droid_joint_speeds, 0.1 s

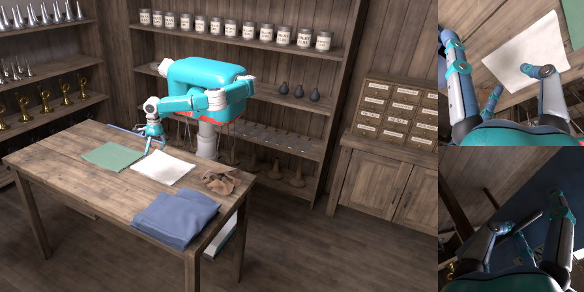R joints -48 3 26 96 101 -41 -99, 121 -463 669, 82 2 -58, 58 3 82, 0, tips 0 -1 121, 75 0 122, 0 3 123, -75 0 122. L joints 96 23 -86 74 -81 80 -11, 493 18 977, 0 0 -100, 20 -98 0, 45, tips 0 29 123, 92 0 112, 0 -29 123, -96 0 108. Torso joints 469. Base. Camera 1506 957 1774, -75 -43 -50, -51 86 3

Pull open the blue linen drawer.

[-0.08, -0.05, 0.09, -0.07, 0.15, -0.14, -0.20, 1.00, 0.000, 0.000, 0.000, 0.000, 0.000, 0.000, 0.000, 0.000, 0.000, 0.000, 0.000, 0.000, 0.00, 0.00, 0.00, 0.00, 0.00, 0.00, 0.00, 0.64, 0.000, 0.000, 0.000, 0.000, 0.000, 0.000, 0.000, 0.000, 0.000, 0.000, 0.000, 0.000, 0.000, 0.000, 0.000, 0.00]
